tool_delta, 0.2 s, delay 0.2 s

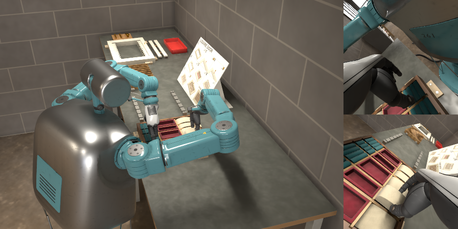R 89 898 1350, -6 99 -14, -27 11 96, 21, tips 15 22 125, 15 70 126, 7 45 63. L -97 862 1243, 1 100 2, -26 -1 97, 39, tips 15 -10 124, 15 -84 125, 6 -43 74. Base. Camera 978, -1 52 86, 100 2 0

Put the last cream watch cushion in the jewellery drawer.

R498500509490493501485t501511498i501488498m500500500 L526506460500500500501t500501500i500500500m500500500 B500500500
